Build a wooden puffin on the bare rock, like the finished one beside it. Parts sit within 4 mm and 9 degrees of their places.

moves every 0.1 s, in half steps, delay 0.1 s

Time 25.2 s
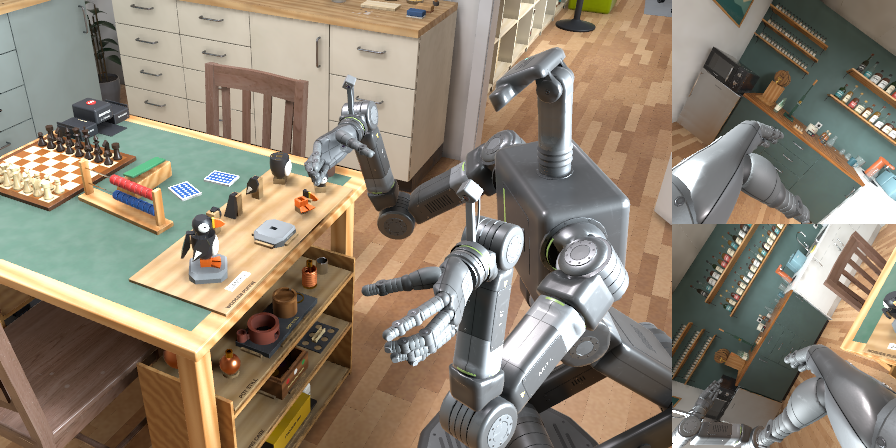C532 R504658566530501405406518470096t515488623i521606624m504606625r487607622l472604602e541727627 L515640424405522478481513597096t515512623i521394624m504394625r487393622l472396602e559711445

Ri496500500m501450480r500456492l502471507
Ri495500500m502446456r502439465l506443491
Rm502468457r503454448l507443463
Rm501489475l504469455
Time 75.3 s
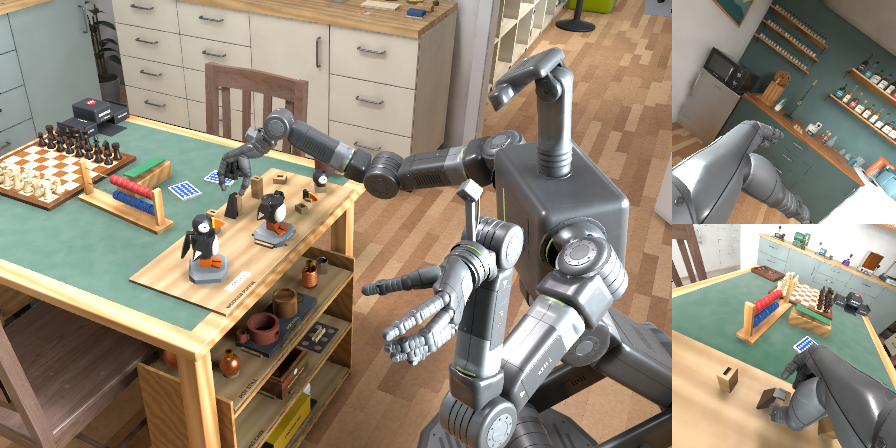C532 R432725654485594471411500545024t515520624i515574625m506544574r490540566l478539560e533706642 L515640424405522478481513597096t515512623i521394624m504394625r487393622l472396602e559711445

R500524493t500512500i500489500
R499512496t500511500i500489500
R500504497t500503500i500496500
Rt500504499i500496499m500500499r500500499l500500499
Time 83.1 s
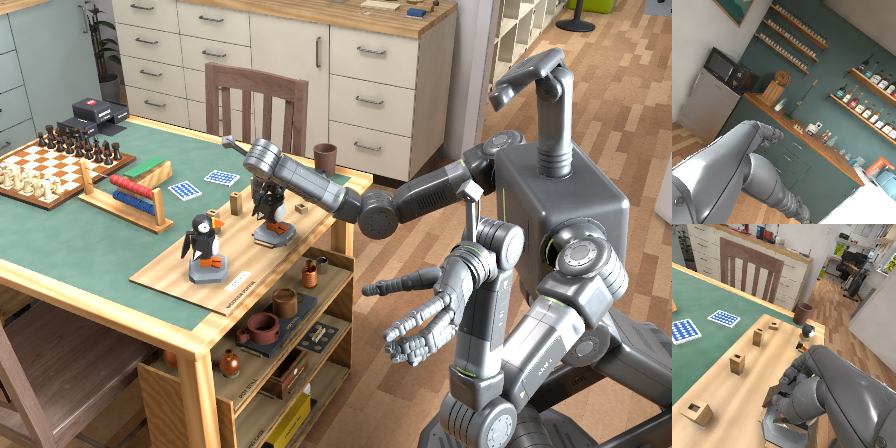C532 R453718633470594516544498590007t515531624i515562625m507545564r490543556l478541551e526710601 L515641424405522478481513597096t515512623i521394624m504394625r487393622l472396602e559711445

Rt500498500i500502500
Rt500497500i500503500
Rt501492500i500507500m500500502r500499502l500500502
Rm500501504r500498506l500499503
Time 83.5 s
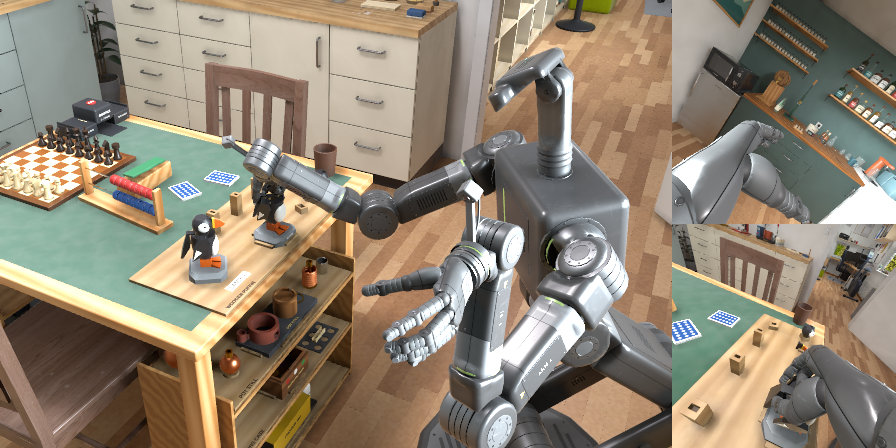C532 R453718633470594516544498590011t515529624i515565626m507545564r490543556l478541551e526710601 L515641424405522478481513597096t515512623i521394624m504394625r487393622l472396602e559711445

Rt500495500i500505500m500498508r500499505l501498506
Rm500499507
R503486500m500499505r500500502l500500503
R506470501m500500503r500500502l500500502
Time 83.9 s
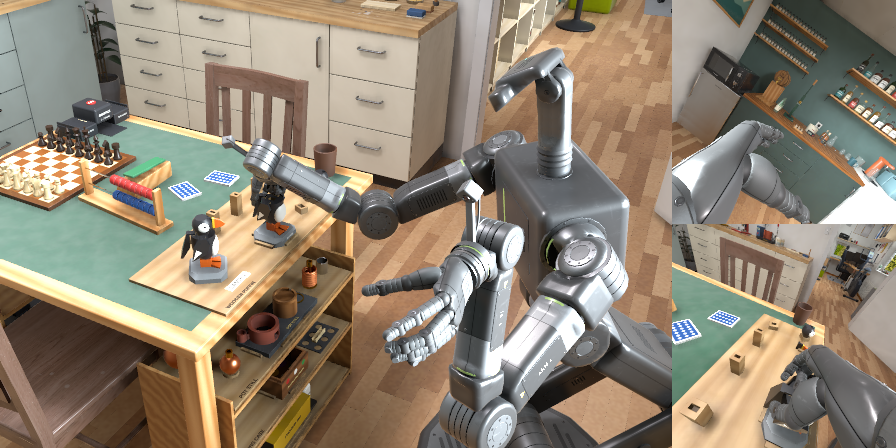C532 R453718633470594516544498590020t515522624i515572626m507543571r490541562l479539557e526710601 L515641424405522478481513597096t515512623i521394624m504394625r487393622l472396602e559711445

R511446504501500502500t500494500i500505500r500500502l500500502e493482488
R521430512502496506500t500489500i500511500r500500502e495484479
R537444533501490512500t500484500i500515500e510518493
R557480560501484519500r500499501
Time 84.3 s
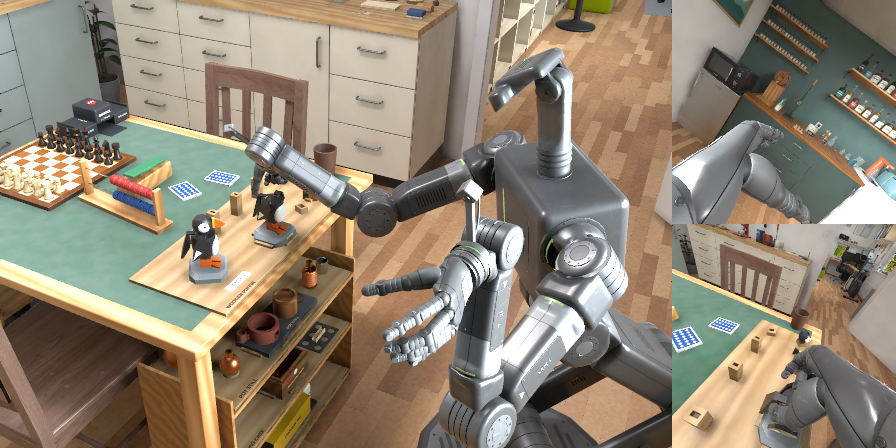C532 R454709634468593516543499590028t515517624i515577626m507543574r490541564l478540559e525708598 L515641424405522478481513597096t515512623i521394624m504394625r487393622l472396602e559711445

R568514579503480520500r500499501
R571524586504478522500t500498500
R569524583503478525500
R569524583503478525500
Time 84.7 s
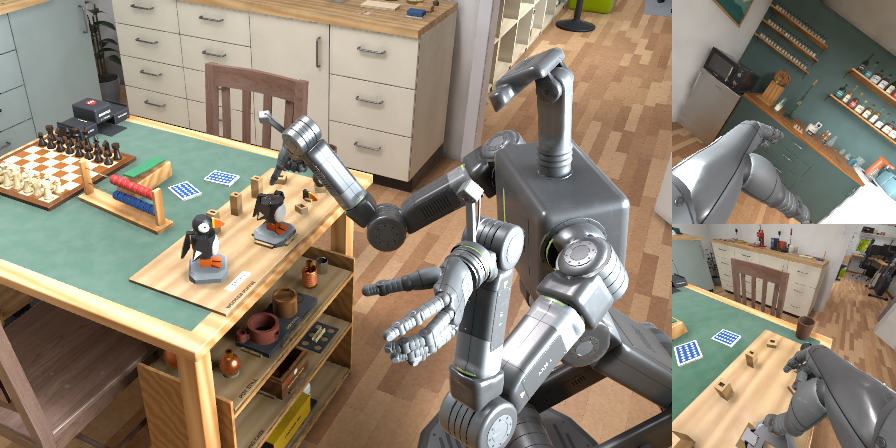C532 R466709648454588512530503595045t515505624i515588626m507543574r490540565l478540559e534723604 L515640424405522478481513597096t515512623i521394624m504394625r487393622l472396602e559711445

R569524583503478525500
R569526583504478522500
R570526585505478524500e586558563
R569526583503478525500e597554570
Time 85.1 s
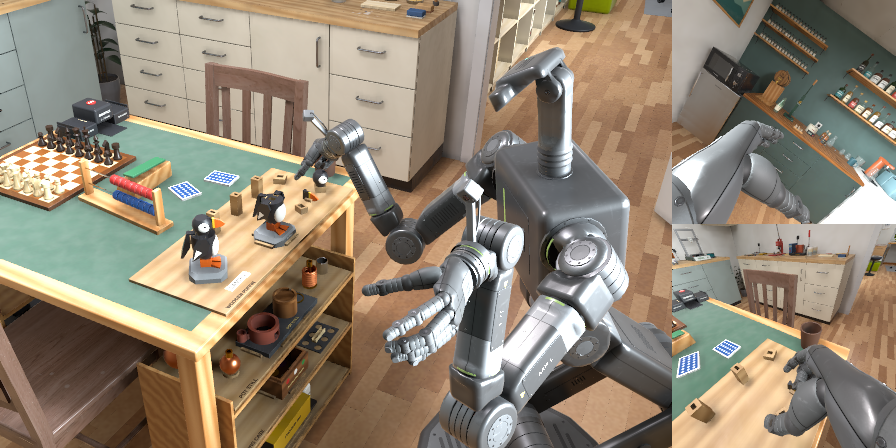C532 R479714664438578505514504599046t515505624i515588626m507543574r490540566l479540559e548738612 L515640424405522478481513597096t515512623i521394624m504394625r487393622l472396602e559711445

R569524583503478525500e596544559
R567524580502476523500
R561526576502478523500
R553524568503482520500
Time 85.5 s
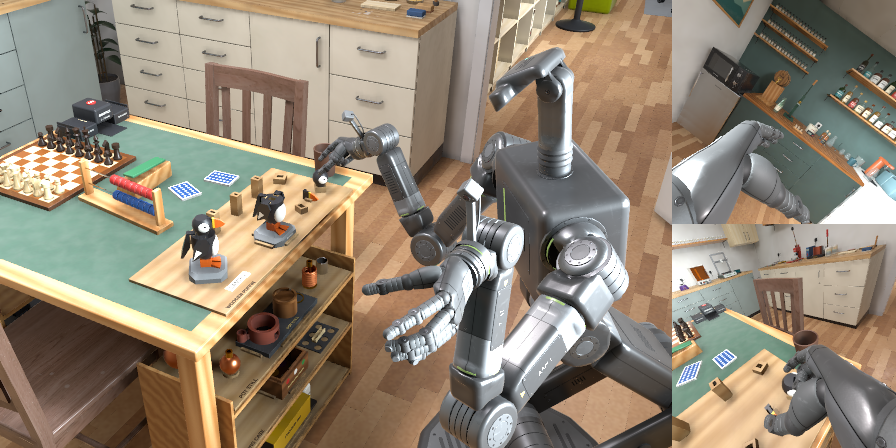C532 R493719681425566496497503600046t515505624i515588626m507543574r490540566l479540559e567747624 L516640424405522478481513597096t515512623i521394624m504394625r487393622l472396602e559711445

R534524549502486516500
R512526526
R496520508500498503500
hold
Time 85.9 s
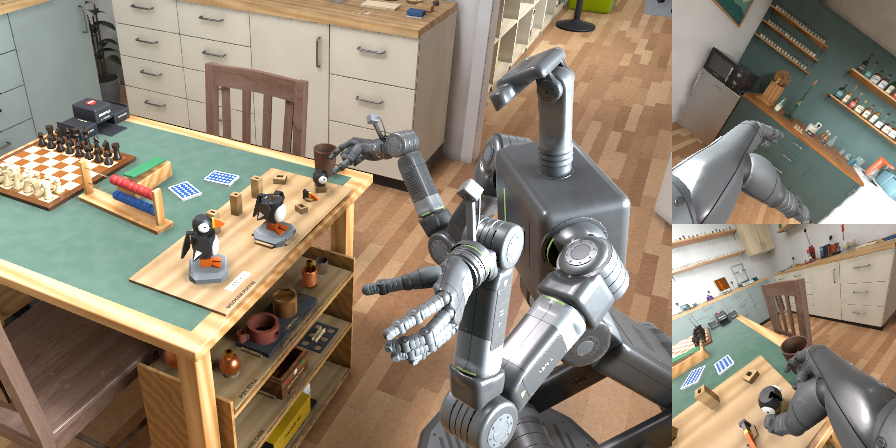C532 R500724692419558488486500599046t515505624i515588626m507543574r490540566l479540559e578750627 L516640425405522478481513597096t515512623i521394624m504394625r487393622l472396602e559711445

R499500498
hold
hold
hold
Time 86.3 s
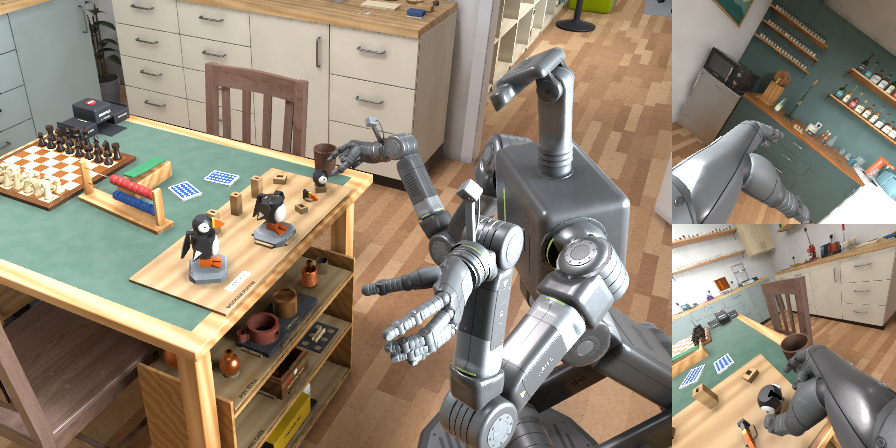C532 R499725692419558489486500599046t515505624i515588626m507543574r490540566l479540559e578751627 L515640424405522478481513597096t515512623i521394624m504394625r487393622l472396602e559711445

hold
R492508499
R482520496
R476528495
R475526496t500503500i500498500
R478520497t500508500i500492500e505502496
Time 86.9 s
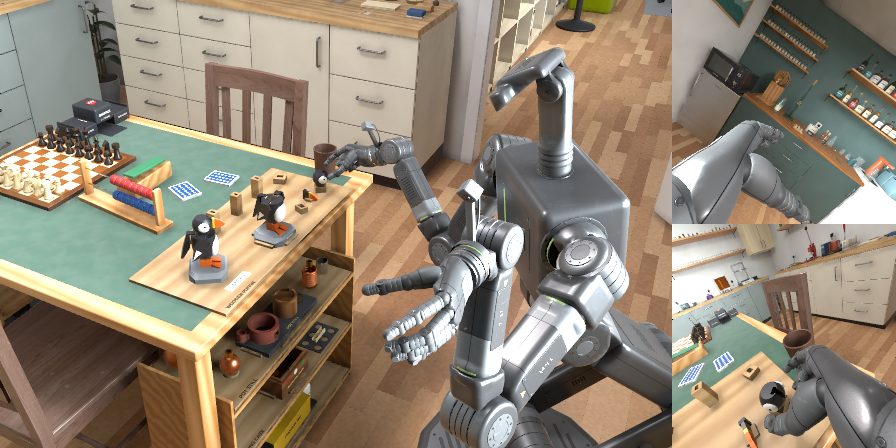C532 R496729691419558489486500599046t515505624i515588626m507543574r490540566l479540559e578751625 L515640424405522478481513597096t515512623i521394624m504394625r487393622l472396602e559711445

R483514497t500512500i500489500e512502506
R492508499t500511500i500489500e516502511
R497504500t500501500i500499500e516502511
Rt500503499i500495499m500500499
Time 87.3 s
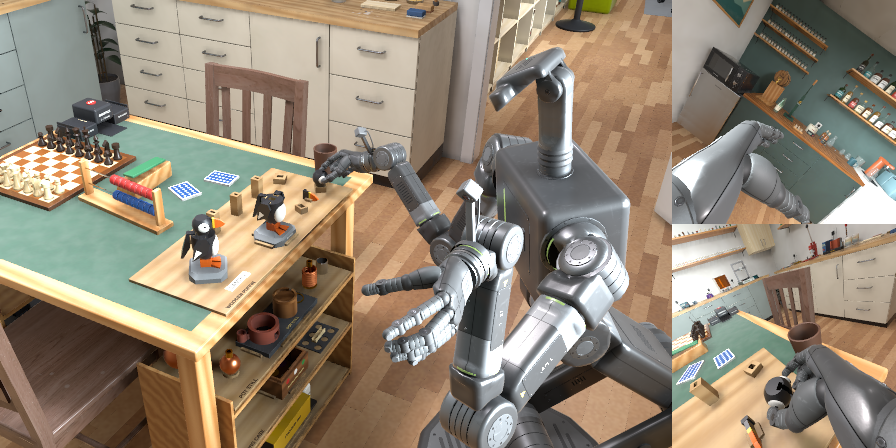C532 R492733691419558489486500599030t515516624i515578626m507543574r490540566l479540559e579751625 L515640424405522478481513597096t515512623i521394624m504394625r487393622l472396602e559711445

R500500500t501510498i501489498m500500497r500500497l500500498
Rt501516498i501483497
Rm500500497r500500497l501500497
R503494500t501518497i502483497m500500497r500500497
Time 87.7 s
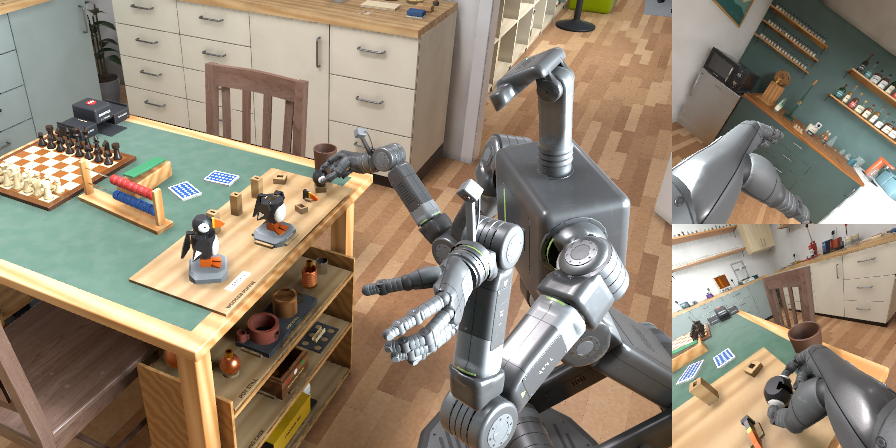C532 R492733691419558489486500599028t516516624i515575625m507543572r490540563l478540558e580751626 L515640424405522478481513597096t515512623i521394624m504394625r487393622l472396602e559711445

R503478500i502483497m500500497l501501498
R502454499m500500497r500500497l500501498
R496428491501502502500m500500497l500500498
R491414477500504500500m500500497r500501497l500500498
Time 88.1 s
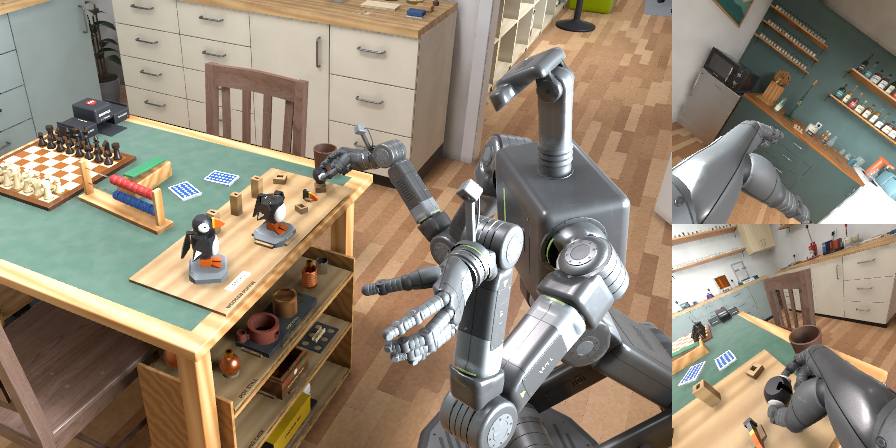C532 R492729691419558489486500599027t515517624i516575625m507543568r490540560l479540555e578750628 L515640425405522478481513597096t515512623i521394624m504394625r487393622l472396602e559711445

R480418453500512500500
R469432428500520500500m500501497r500501498l500501498
R459450408500524500500e442488448
R455462399500528500500e458488464
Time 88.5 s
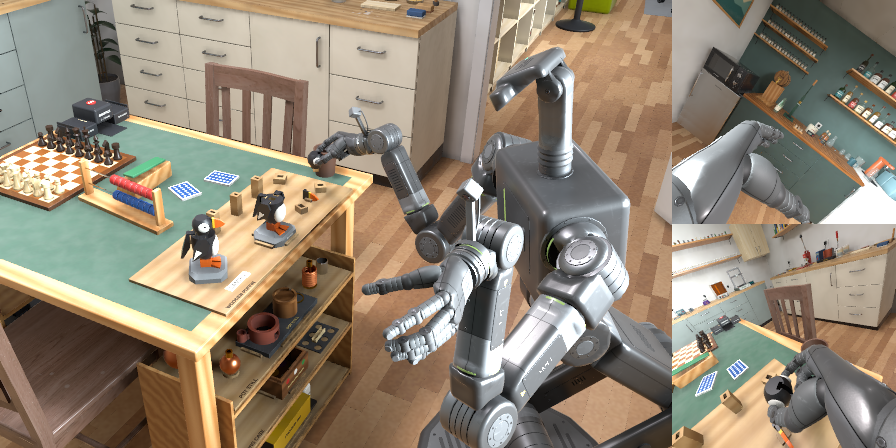C532 R488714682418558495494500600027t515517624i515575625m507544565r490541557l479541552e567747626 L515640425405522478481513597096t515512623i521394624m504394625r487393622l472396602e559711445

R453470396500528500500t500517497m500501499r499501499l500501499e468486484
R454472397500528500500e457480479
R454472397500528500500e445472476
R451472394498530501500e437466459
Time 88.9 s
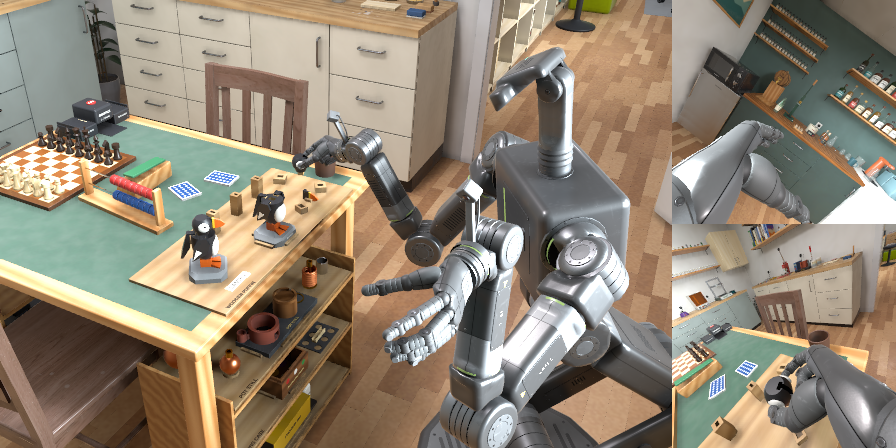C532 R478707662419558512514500599028t515517624i515575625m507545563r490542556l478542551e558743620 L515640424405522478481513597096t515512623i521394624m504394625r487393622l472396602e559711445

R453472396500530500500e434460442
R453474396500528500500e436456428
R456482403500526500500e448458419
R462494419500522500500e465464422
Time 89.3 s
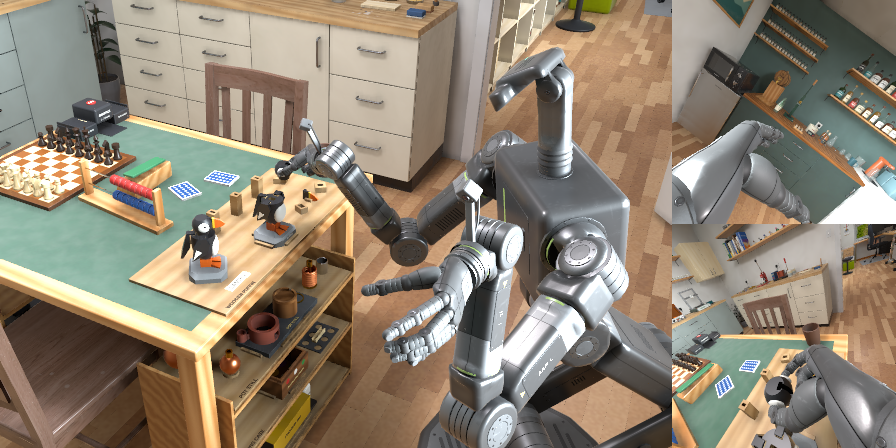C532 R468702641424558529535500594028t514517624i515575625m507545563r490542556l478542551e545736609 L515641424405522478481513597096t515512623i521394624m504394625r487393622l472396602e559711445

R478512449500512500500
R491524477
R500520497498500501500
R502508503t502517497r500501500
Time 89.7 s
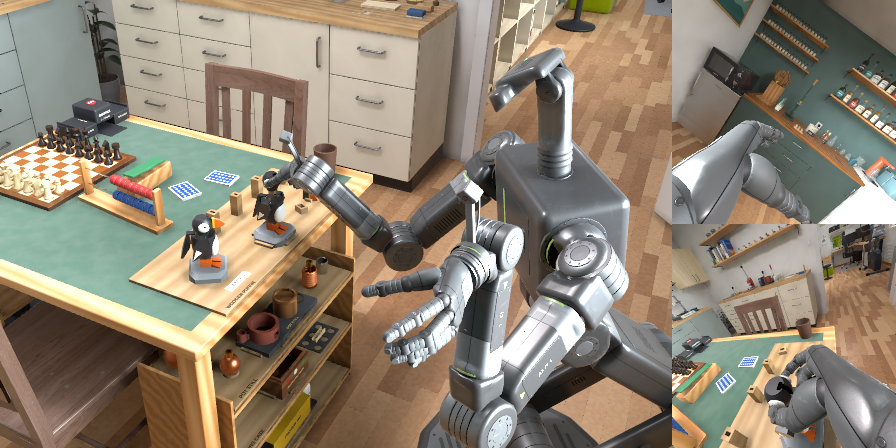C532 R463703629427557537545500589028t514517624i515575625m507545563r490542556l478542551e541731598 L515641424405522478481513597096t515512623i521394624m504394625r487393622l472396602e559711445

hold
R501498502500500500500
R501498502
hold
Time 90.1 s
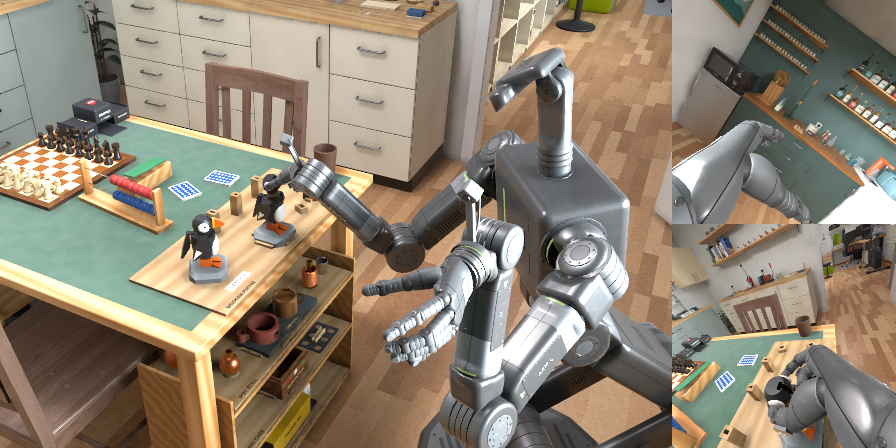C532 R463705629427557537545501589028t515517624i515575625m507545563r490543556l478542551e542732598 L515640424405522478481513597096t515512623i521394624m504394625r487393622l472396602e559711445

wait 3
R501500502
R503504500
R503506500498500501500
hold
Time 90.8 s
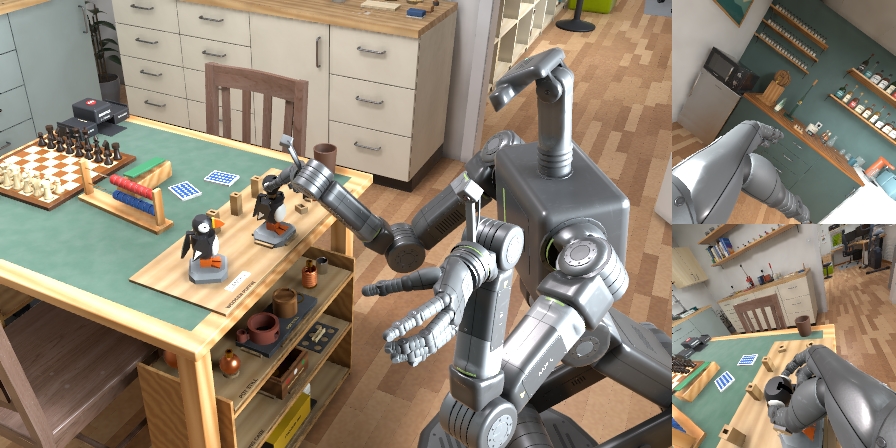C532 R463705629427557537545501589028t515517624i515575625m507545563r490543556l478542551e542732598 L515641424405522478481513597096t515512623i521394624m504394625r487393622l472396602e559711445

R501502502
R501502502
R502504503
R502502503
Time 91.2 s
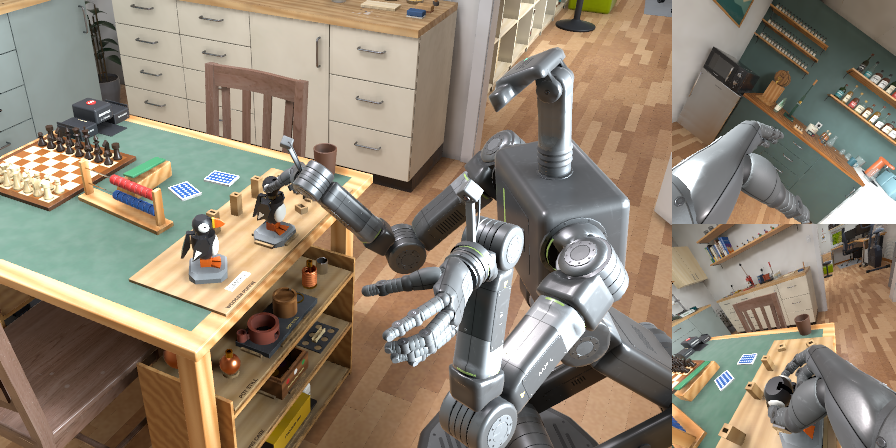C532 R463706628426557536545501589028t515517624i515575625m507545563r490543556l478542551e543733598 L515641424405522478481513597096t515512623i521394624m504394625r487393622l472396602e559711445

R502502503
R501502502
hold
R503502500
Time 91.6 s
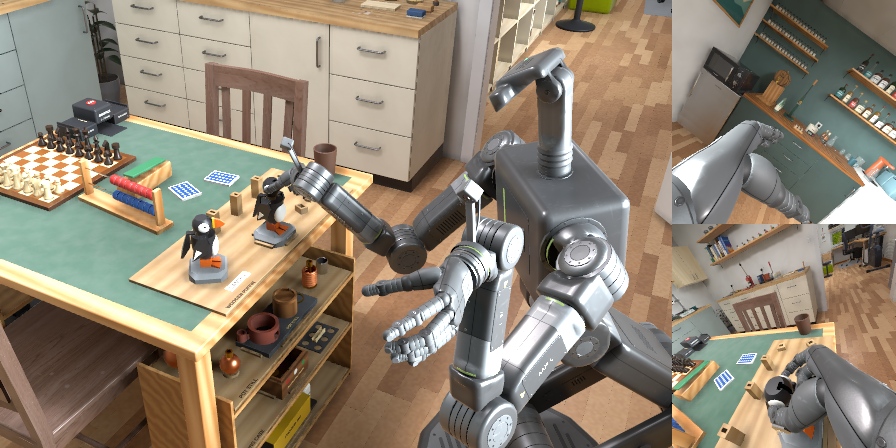C532 R463707629426557536545501589028t515517624i515575625m507545563r490543556l478542551e543733598 L515641424405522478481513597096t515512623i521394624m504394625r487393622l472396602e559711445

R503504500
R501508502
R501508502
R502510503
